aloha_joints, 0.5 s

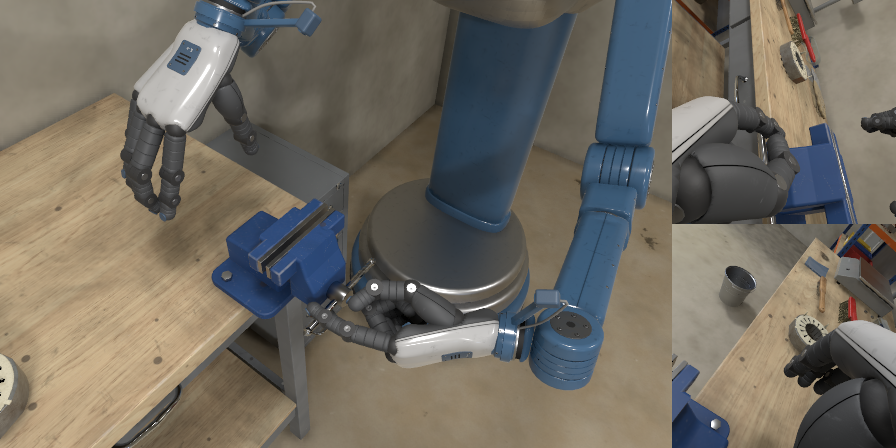R joints 54 11 -38 95 19 -101 39, 832 -38 186, 0 0 -100, 100 0 0, 136, tips 21 -15 175, 30 148 177, 6 149 178, -18 150 173, -40 147 146. L joints 22 18 3 76 96 -78 30, 764 192 78, -24 -97 9, -91 26 33, 0, tips 47 -110 134, 40 -159 171, 8 -57 91, -14 -54 83, -31 -53 77. Torso joints 444. Camera 1165 447 680, -54 -42 -73, -62 78 1
[0.386, 0.309, 0.051, 1.331, 1.676, -1.356, 0.523, 0.00, 0.047, -0.110, 0.134, 0.040, -0.159, 0.171, 0.008, -0.057, 0.091, -0.014, -0.054, 0.083, -0.031, -0.053, 0.077, 0.937, 0.196, -0.664, 1.662, 0.333, -1.766, 0.683, 1.00, 0.021, -0.015, 0.175, 0.030, 0.148, 0.177, 0.006, 0.149, 0.178, -0.018, 0.150, 0.173, -0.040, 0.147, 0.146, 0.444]

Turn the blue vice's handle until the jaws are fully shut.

[0.221, 0.343, 0.098, 1.613, 1.691, -1.341, 0.656, 0.00, 0.047, -0.111, 0.134, 0.041, -0.156, 0.172, 0.007, -0.058, 0.091, -0.014, -0.054, 0.083, -0.031, -0.054, 0.077, 0.937, 0.196, -0.664, 1.661, 0.333, -1.765, 0.683, 1.00, 0.021, -0.015, 0.175, 0.030, 0.148, 0.177, 0.006, 0.149, 0.178, -0.018, 0.150, 0.173, -0.040, 0.147, 0.146, 0.444]
